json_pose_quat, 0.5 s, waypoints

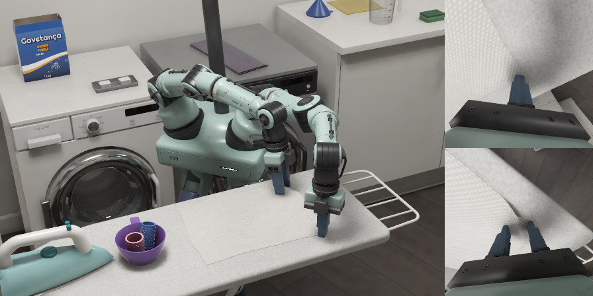R 264 357 896, 4 16 -99, -100 2 -4, 38. L 428 523 894, 4 0 -100, 0 100 0, 0. Camera 1901 891 2002, -80 -35 -49, -39 92 -3
{"right": {"position": [0.264, 0.357, 0.896], "rotation": [0.070, -0.701, 0.709, 0.042], "gripper": 0.038}, "left": {"position": [0.428, 0.523, 0.894], "rotation": [0.022, 0.002, 1.000, 0.000], "gripper": 0.000}}

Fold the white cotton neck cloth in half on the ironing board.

{"right": {"position": [0.254, 0.357, 0.905], "rotation": [0.063, -0.700, 0.710, 0.046]}, "left": {"position": [0.418, 0.535, 0.903], "rotation": [0.020, 0.002, 1.000, 0.001]}}
